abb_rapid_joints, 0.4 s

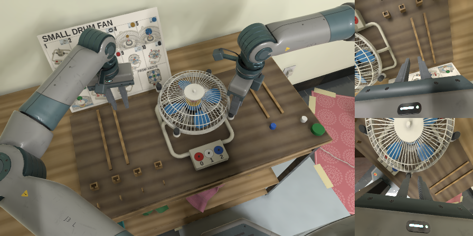R joints 101 26 -92 112 -79 88 46, 518 -56 167, -1 2 -100, 65 -76 -2, 27. L joints 95 43 -89 90 93 -94 -143, 663 289 150, 1 0 -100, 16 99 0, 28. Torso joints 636. Base. Camera 150 250 849, 49 -15 -86, -33 -94 -2
T_ROB_R: MoveAbsJ [101.0,25.6,-91.7,112.5,-79.5,88.1,46.4], vmax, fine, tool0;
T_ROB_R: g_MoveTo 26.9;
T_ROB_L: MoveAbsJ [95.3,43.2,-89.1,89.6,93.4,-94.2,-142.9], vmax, fine, tool0;
T_ROB_L: g_MoveTo 27.6;
Set_torso [636.2];
Set_base [0.0,0.0,0.0];

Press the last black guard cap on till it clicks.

T_ROB_R: MoveAbsJ [101.4,25.2,-91.9,112.4,-79.6,88.5,46.8], vmax, fine, tool0;
T_ROB_L: MoveAbsJ [95.3,43.2,-89.1,89.7,93.4,-94.2,-142.9], vmax, fine, tool0;
Set_base [0.1,-0.1,0.0];
